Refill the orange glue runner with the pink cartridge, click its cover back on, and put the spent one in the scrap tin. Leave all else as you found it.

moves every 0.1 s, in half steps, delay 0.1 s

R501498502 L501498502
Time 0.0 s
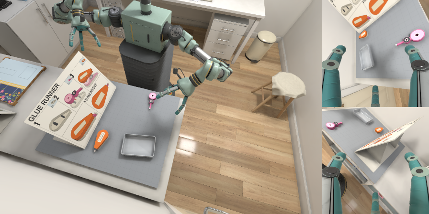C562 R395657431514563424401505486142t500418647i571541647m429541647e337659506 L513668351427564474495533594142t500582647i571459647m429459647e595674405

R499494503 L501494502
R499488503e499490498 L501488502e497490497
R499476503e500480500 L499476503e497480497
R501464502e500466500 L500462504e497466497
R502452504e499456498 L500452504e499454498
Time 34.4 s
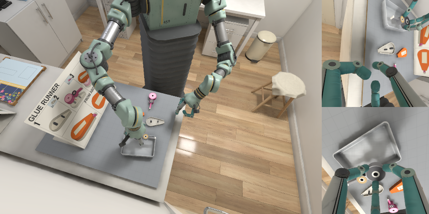C562 R474696309500600501455499589040t500475646i523514646m473516646e436624367 L530695347440574471433433467009t500500647i516491608m484491608e602666422

R478502464498504501500
R487500481
hold
hold
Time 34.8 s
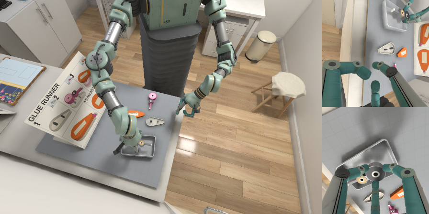C562 R471697303500600500456500590040t500475646i523514646m473516646e440624366 L530695347440575471433433467009t500500647i516491608m484491608e602666422

hold
hold
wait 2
R502512504
R502528504
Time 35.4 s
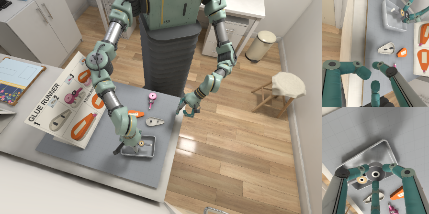C562 R471697303500600500456500590040t500475646i523514646m473516646e440624366 L530695347440575471433433467009t500500647i516491608m484491608e602666422

R502540504
R502538504
R500532504i481491492
R502522504
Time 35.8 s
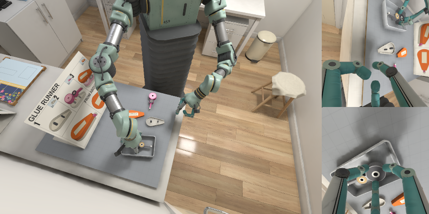C562 R471705303500600500456500590040t500475646i523514646m473516646e442628366 L530695347440575471433433467009t500500647i516491608m484491608e602666422

R500512504
hold
hold
hold
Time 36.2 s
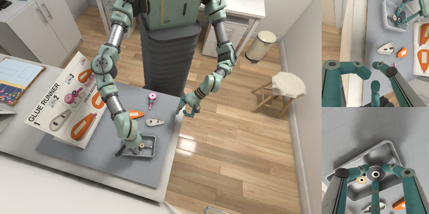C562 R471707303500600500456500590040t500475646i523514646m473516646e443629366 L530695347440575471433433467009t500500647i516491608m484491608e602666422

hold
Rt500508497i490495496m511494496
R502498504t500499500i499500500m501500500
Rt500498500i501501500m499501500
Rt500497500i502501500m498501500
Rt500497500i503502500m497501500
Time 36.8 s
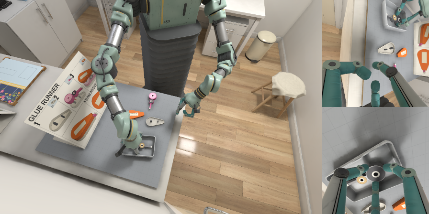C562 R471707303500600500456500590044t500473646i525515646m471517646e443629366 L530695347440575471433433467009t500500647i516491608m484491608e602666422

R502494505t500490500i507504500m493504500
R501476506t500483500i513507500m487507500
R501456506m491505500
R502430510t500491500i508504500m496502500
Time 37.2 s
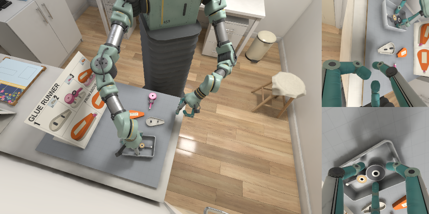C562 R471704303500600500456500590070t500458646i535521646m461523647e442628366 L530695347440575471433433467009t500500647i516491608m484491608e602666422

R505422522500498500500
R516430552500492500500
R525454587500486500500
R532480617500482500500
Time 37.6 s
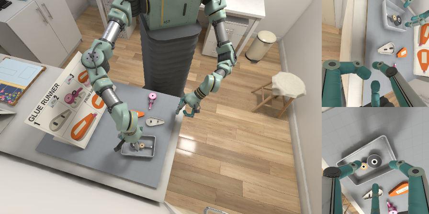C562 R473693310500600500453500588074t500455646i539522646m461523647e433621368 L530695347440574471433433467009t500500647i516491608m484491608e602666422

R535496629500480500500
R536504633502480499500
R539508634502480499500
R538508632502480499500
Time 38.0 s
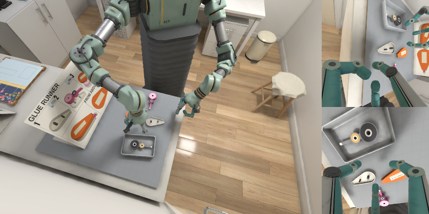C562 R479693332500600499443501582074t500455646i539523646m461523647e422622373 L530695347440575471433433467009t500500647i516491608m484491608e602666422

R538506632502480499500
R538506632503480501500
R538506632503480501500
R537506630502480499500
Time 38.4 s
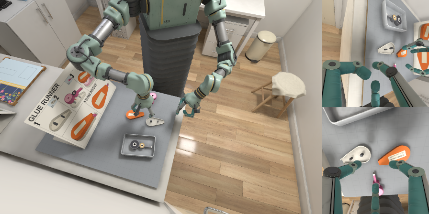C562 R485695355500600499433500574074t500455646i539523646m461523647e419624375 L530695347440575471433433467009t500500647i516491608m484491608e602666422

R536506626502480499500
R533506614502482499500
R529504601500484500500
R521502578500488500500
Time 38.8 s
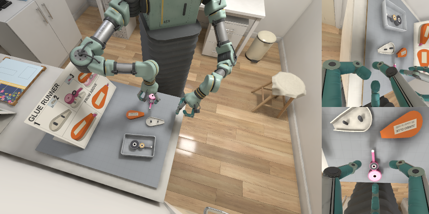C562 R491696375500600500425500566074t500455646i539523646m461523647e422628374 L530695347440575471433433467009t500500647i516491608m484491608e602666422

R516500556500492500500
R510500533
hold
hold
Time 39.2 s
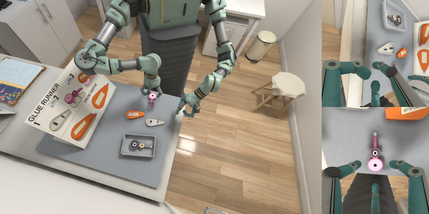C562 R493697382500600500423500564074t500455646i539523646m461523647e424629373 L530695347440575471433433467009t500500647i516491608m484491608e602666422

hold
hold
R501496502500498500500
hold
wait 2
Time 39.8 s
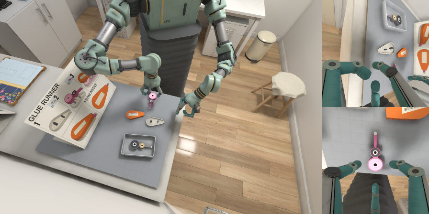C562 R493697382500600500422500563074t500455646i539523646m461523647e424629373 L530695347440575471433433467009t500500647i516491608m484491608e602666422

R502512504t500504500i497498500m504498500
R503526503t500505500i496497500
R503542503m504497500
R503546501t500505500i496498500m504497500
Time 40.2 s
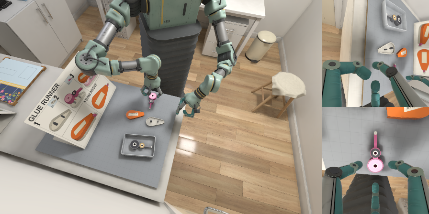C562 R493701382500600500422500563066t500459646i536520646m464521647e424632374 L530695347440575471433433467009t500500647i516491608m484491608e602666422

R503544501t500505500i496498500m504497500
R501534502t500505500i496498500m505498500
R502520504t500505500i496498500m505498500
Rt500505500i496498500m505498500
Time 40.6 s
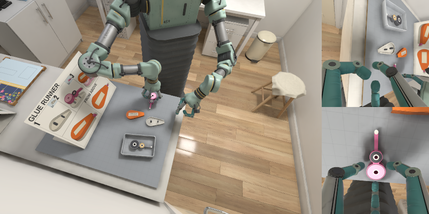C562 R493707382500600500422500563056t500465646i532518646m469518647e425636375 L530695347440575471433433467009t500500647i516491608m484491608e602666422

Rt500504500i496498500m504497500
Rt500505500i496498500m504497500
Rt500504500i496498500m504497500
Rt500504500i496498500m505497500
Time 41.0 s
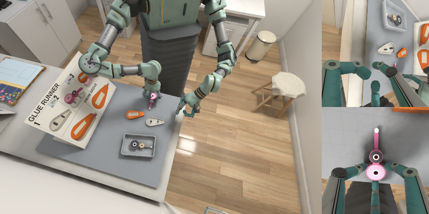C562 R493708382500600500422500563045t500471646i527516647m473515647e425636375 L530695347440575471433433467009t500500647i516491608m484491608e602666422

Rt500502500i499499500m501500500
Rt500505498i493496497m508496497
Rt500512496i485491494m516491493
R501494502t500516493i479488490m521488489
R501478502m520488490
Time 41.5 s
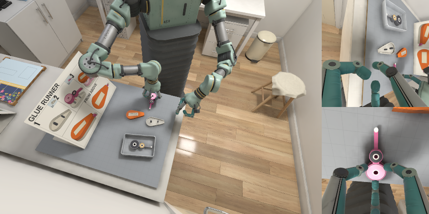C562 R493708382500600500422500563041t500472646i526515646m476514646e425636375 L530695347440575471433433467009t500500647i516491608m484491608e602666422

R501458502t500515494i480489491m519489491
R502436499500496500500
R500424496501490502500
R501430478500470500500
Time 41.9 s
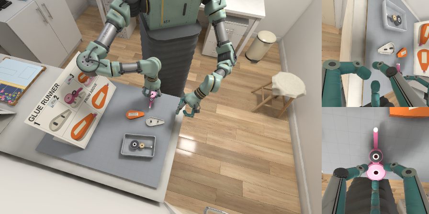C562 R493699382500600500421500562041t500473646i526515646m476514646e424630374 L530695347440575471433433467009t500500647i516491608m484491608e602666422

R501446458500448500500
R500472441500430500500
R499490433501422502500
R498502431500420500500
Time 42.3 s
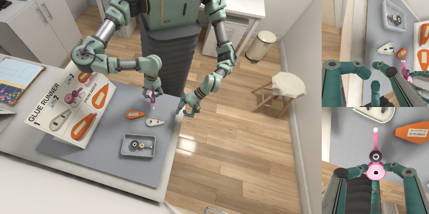C562 R493693373500600500405500530041t500473646i526515646m476514646e424622372 L530695347440575471433433467009t500500647i516491608m484491608e602666422

R498506431500420500500
R498506431500418500500
R499506433498418501500
R499504433497418499500
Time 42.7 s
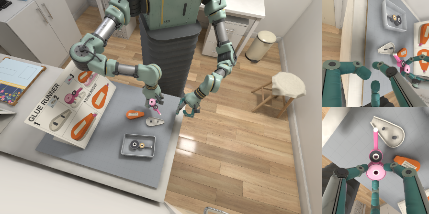C562 R493694360500600500402500482041t500473646i526515646m476514646e426617370 L530695347440575471433433467009t500500647i516491608m484491608e602666422

R499506433499418498500
R498506431500418500500
R499506433500420500500
R499506437498424501500
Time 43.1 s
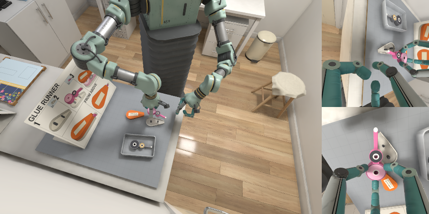C562 R492696348500600500422500438041t500473646i526515646m476514646e429614368 L530695347440575471433433467009t500500647i516491608m484491608e602666422

R499506444498432501500
R499512459498448501500
R500518476500468500500
R500516489500484500500
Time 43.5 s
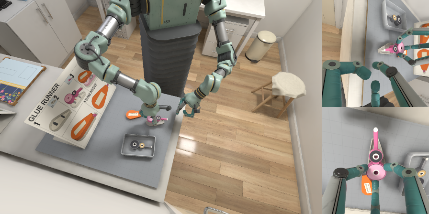C562 R492698339500600500447500415041t500473646i526515646m476514646e432614367 L530695347440575471433433467009t500500647i516491608m484491608e602666422

hold
hold
hold
hold
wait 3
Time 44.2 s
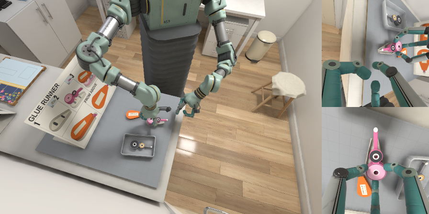C562 R492700339500600500449500414041t500473646i526515646m476514646e433614367 L530695347440575471433433467009t500500647i516491608m484491608e602666422

hold
R500506509498502496500
R499514512
R499522512500502496500
R499522507
R499520503
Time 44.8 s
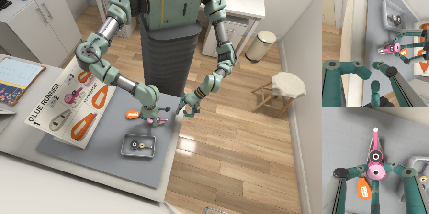C562 R492702340502600500448501414041t500473646i526515646m476514646e431617368 L530695347440575471433433467009t500500647i516491608m484491608e602666422

R501516502
R501514502
R502512504
R502508504
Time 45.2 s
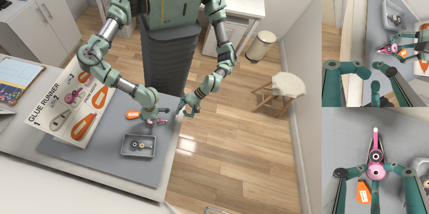C562 R492706340502600500448501414041t500473646i526515646m476514646e432619368 L530695347440575471433433467009t500500647i516491608m484491608e602666422

Ri479489490m518490492
hold
hold
hold
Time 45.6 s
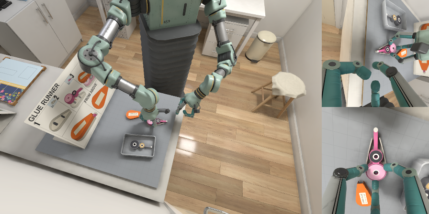C562 R492707340502600500448501414041t500473646i526515646m476514646e432619368 L530695347440575471433433467009t500500647i516491608m484491608e602666422

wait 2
Rt500507498i489494497m510495497
R501498502t500500499i499500500m501500500
Rt500499500i501501500m499501500
Rt500498500i502501500m498501500
Rt500497500i503502500m497502500
R502496504t500491500i507504500m493504500
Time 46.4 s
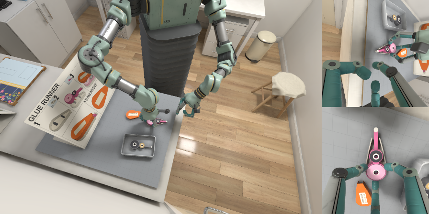C562 R492707340502600500448501414045t500470646i528516646m474515646e432619368 L530695347440575471433433467009t500500647i516491608m484491608e602666422

R502482504t500483500i517509500m486508500
R500464504t500482501i519511500m484509501
R490444507i511506500m488507500
R476436510498498501500
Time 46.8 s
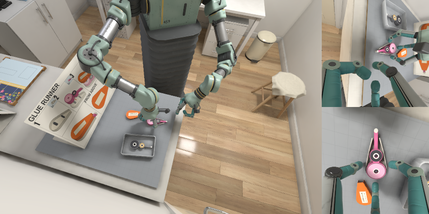C562 R492704340502600500448501414079t500453647i543525647m460523647e431617368 L530695347440575471433433467009t500500647i516491608m484491608e602666422

R448448521498496501500t500497500i499500500
R421470528501492502500
R401492537501492502500
R398502536501490502500
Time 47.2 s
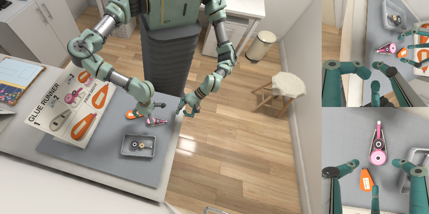C562 R482696343502600500451501413086t500449647i545526647m456525646e419612373 L530695347440574471433433467009t500500647i516491608m484491608e602666422

R410504533501492502500
R423504528501494502500
R444502522501496502500
R460500518501496502500
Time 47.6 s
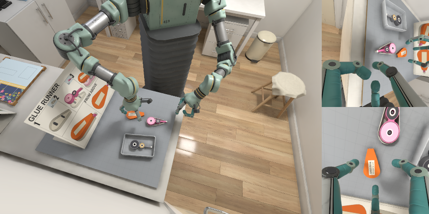C562 R466697348501600500455500411086t500449647i544526647m456525646e408611381 L529695347440575471433433467009t500500647i516491608m484491608e602666422

R479498511
hold
R499498503
hold
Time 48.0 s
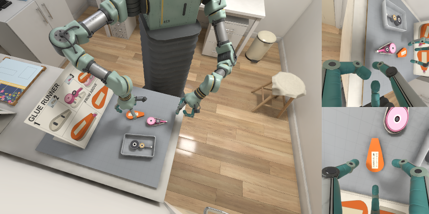C562 R462698349501600500456500410086t500449647i544526647m456525646e406611382 L530695347440575471433433467009t500500647i516491608m484491608e602666422

hold
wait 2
R502512504t500505500i496497500m505497500
R501526502
R501544502t500505500i496497500
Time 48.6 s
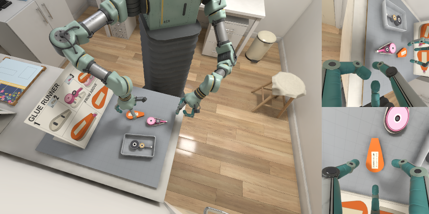C562 R462700349501600500456500410080t500452647i542524647m459524646e406612382 L530695347440575471433433467009t500500647i516491608m484491608e602666422

R501548502t500505500i496498500m504498500
R502546504498500501500t500505500i496498500m504498500
R502534504t500505500i496498500m504498500
R502520504t500505500i496498500m504498500
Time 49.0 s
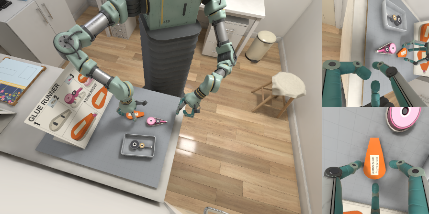C562 R462708349500600500456500410070t500458647i538522647m463521646e408616381 L530695347440575471433433467009t500500647i516491608m484491608e602666422

Rt500505500i496498500m504498500
Rt500505500i496498500m504498500
Rt500506500i496497500m504497500
Rt500506500i496497500m504497500
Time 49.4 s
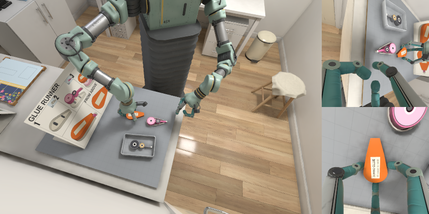C562 R462710349500600500456500410059t500464647i534520647m467519647e408617381 L530695347440575471433433467009t500500647i516491608m484491608e602666422

Rt500506500i496497500m504497500
Rt500506498i493496498m506496498
Rt500518494i478487492m521488492
Rt500529487i465480482m534481482
R502494504t500532485i462477478m537479478
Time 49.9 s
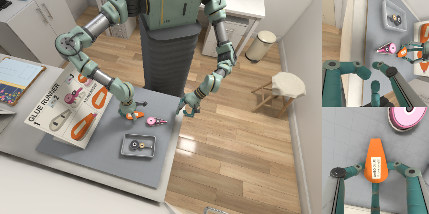C562 R462710349500600500456500410054t500467647i532519646m470517646e408617381 L530695347440575471433433467009t500500647i516491608m484491608e602666422

R502478504m536479479
R503456503t500530486
R511434500i462476478m535480480
R522424495500502500500
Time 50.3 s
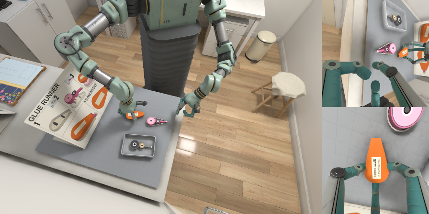C562 R462706349500600500456500410052t500468646i532519646m471517646e407614381 L530695347440575471433433467009t500500647i516491608m484491608e602666422

R554438483501504502500
R586462473501506502500
R611484464501508502500
R618496461500508500500
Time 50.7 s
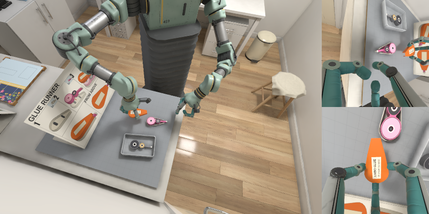C562 R472696346500600500454500411052t500468646i532519646m471517646e416611375 L529695347440575471433433467009t500500647i516491608m484491608e602666422

R607504466500508500500
R589510474499506498500
R558518483
R530524493
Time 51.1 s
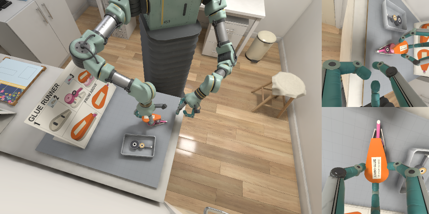C562 R490698340500600500450500413052t500468646i532519646m471517646e431614368 L530695346440574471433433467009t500500647i516491608m484491608e602666422

R511520500
hold
hold
hold
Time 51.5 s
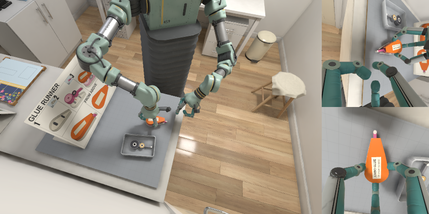C562 R492701339500600500450500414052t500468646i532519646m471517646e433616367 L529695347440575471433433467009t500500647i516491608m484491608e602666422

hold
Ri463475477m536481479
hold
hold
hold
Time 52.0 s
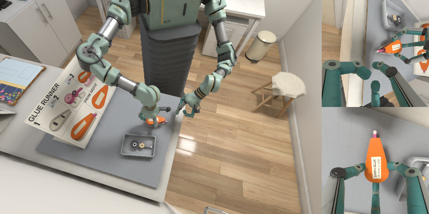C562 R492701339500600500450500413052t500468646i532519646m472518645e432616367 L530695347440575471433433467009t500500647i516491608m484491608e602666422

R501508508500504500500i462476478m534480481
R500520511497508499500
R501530513
R501532508
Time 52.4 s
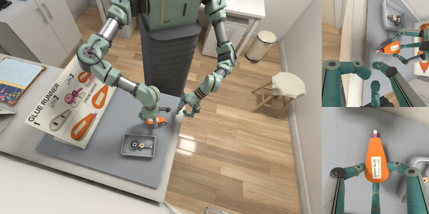C562 R492704340501600499447500415052t500468646i532519646m472518645e432618367 L530695347440575471433433467009t500500647i516491608m484491608e602666422

R502530505500502500500
R502526504
R502524504
R499532503
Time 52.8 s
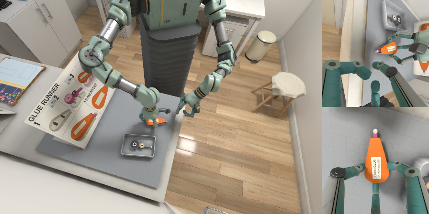C562 R492707340501600498446499416052t500468646i532519646m472518645e433620368 L529695347440574471433433468009t500500647i516491608m484491608e602666422

R499532503i462478479m535478480
R499528503
R499518503
R499506503
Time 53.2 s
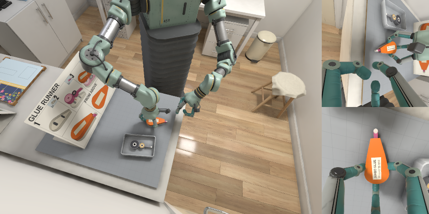C562 R492708340502600498447499416052t500468645i532519646m471518645e433621368 L530694347440574471433433468009t500500647i516491608m484491608e601666422

R499492503
R499480503
R502474504
R500468504
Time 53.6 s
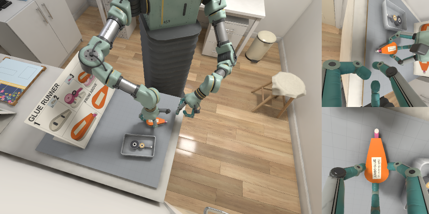C562 R492706340501600499447500415052t500468645i531520646m471517645e433619367 L530695346440575471433433467009t500500647i516491608m484491608e602666422

R501476506
hold
R502494504
hold
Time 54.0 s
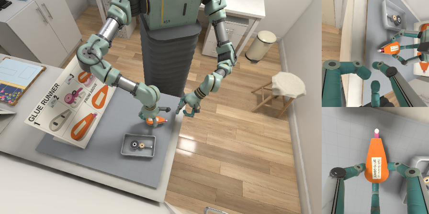C562 R492703340501600499446500416052t500468645i531520646m471517645e432618368 L530695347440575471433433467009t500500647i516491608m484491608e602666422

hold
hold
Ri463476479m536480479
hold
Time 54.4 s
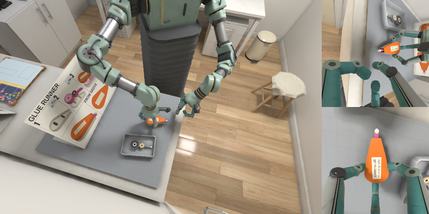C562 R492703340501600499446500416052t500468645i531520646m471517645e432617367 L530695347440575471433433467009t500500647i516491608m484491608e602666422

hold
R501504502
R501512502
R502518504
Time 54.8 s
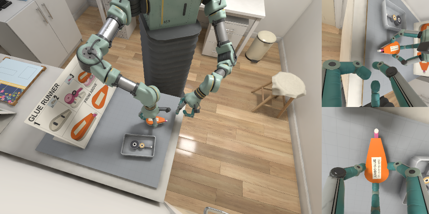C562 R492704340501600499446500416052t500468645i532519646m471517645e432618367 L530695347440575471433433467009t500500647i516491608m484491608e602666422

R502518504
hold
R501504502
hold
